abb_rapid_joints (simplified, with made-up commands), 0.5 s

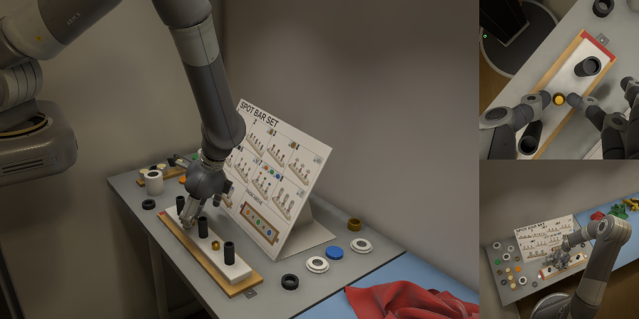R joints 45 50 25 122 -27 36 -59, 401 -78 58, -21 29 -93, 76 65 4, 23, tips 0 -24 176, 30 97 176, 0 22 178, -30 97 175. Torso joints 869. Camera 76 -922 664, 43 78 -45, 87 -49 -2
MoveAbsJ [45.0,50.3,25.3,121.6,-26.8,35.9,-58.8], v10, fine, tool0;
g_MoveTo 22.6;
Set_thumb [0.0,-24.4,175.8];
Set_index [30.3,96.7,175.5];
Set_middle [0.0,21.6,177.6];
Set_ring [-30.3,96.6,175.4];
Set_torso [868.8];

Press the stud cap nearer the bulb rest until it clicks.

MoveAbsJ [44.8,49.9,25.3,121.6,-26.8,36.4,-58.8], v10, fine, tool0;
g_MoveTo 24.4;
Set_thumb [0.0,-24.8,175.8];
Set_index [30.3,113.2,165.4];
Set_middle [0.0,21.8,177.5];
Set_ring [-30.3,113.6,165.8];
